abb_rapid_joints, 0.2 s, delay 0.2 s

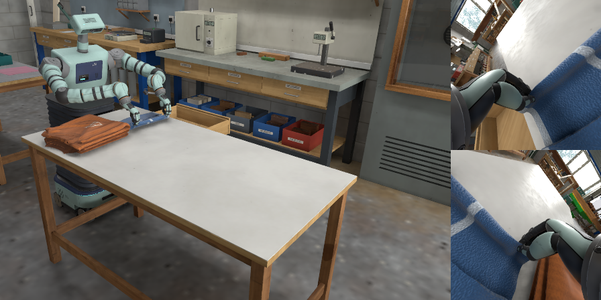R joints 77 35 -51 79 66 -91 81, 672 -98 839, 0 0 -100, 100 0 0, 0, tips 15 36 102, 18 48 105, 5 45 104. L joints 75 40 -51 82 67 -89 78, 673 131 839, 0 0 -100, -100 0 0, 0, tips 15 -35 103, 18 -48 105, 6 -47 104. Torso joints 162. Base. Camera 2297 -1364 1575, -56 72 -40, 78 63 3
T_ROB_R: MoveAbsJ [76.7,35.4,-50.8,79.3,65.5,-90.5,80.9], vmax, fine, tool0;
T_ROB_R: g_MoveTo 0.0;
T_ROB_R: Set_thumb [14.8,36.2,102.5];
T_ROB_R: Set_index [18.4,48.1,105.0];
T_ROB_R: Set_middle [5.1,45.0,103.7];
T_ROB_L: MoveAbsJ [75.2,40.3,-50.6,81.6,67.1,-88.6,78.1], vmax, fine, tool0;
T_ROB_L: g_MoveTo 0.0;
T_ROB_L: Set_thumb [15.2,-35.1,102.8];
T_ROB_L: Set_index [18.0,-47.9,105.2];
T_ROB_L: Set_middle [6.0,-46.6,104.5];
Set_torso [161.9];
Set_base [0.0,0.0,0.0];

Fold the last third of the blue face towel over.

T_ROB_R: MoveAbsJ [75.2,38.0,-50.7,87.2,62.4,-92.7,85.8], vmax, fine, tool0;
T_ROB_R: Set_thumb [17.9,65.2,84.2];
T_ROB_R: Set_index [16.0,24.0,91.9];
T_ROB_R: Set_middle [4.5,36.0,98.5];
T_ROB_L: MoveAbsJ [73.5,43.1,-50.0,89.4,64.0,-89.8,82.8], vmax, fine, tool0;
T_ROB_L: g_MoveTo 0.2;
T_ROB_L: Set_thumb [17.7,-65.5,84.4];
T_ROB_L: Set_index [15.7,-23.6,91.9];
T_ROB_L: Set_middle [4.5,-34.9,98.4];
Set_base [0.0,0.1,0.0];
